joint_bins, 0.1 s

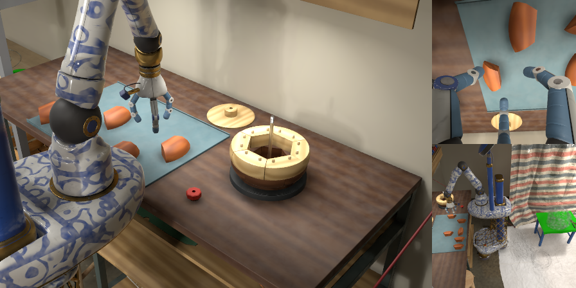R joints -6 19 17 128 -11 34 -24, 402 125 124, 0 -1 -100, 57 82 -1, 77, tips 0 -47 147, 40 23 147, -40 23 147. Torso joints 578. Base. Camera -484 -912 918, 63 56 -54, 67 -74 1

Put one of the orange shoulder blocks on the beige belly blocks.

106 131 121 125 130 126 172 140 128 128 128 128 128 128 128 128 128 128 128 128 128
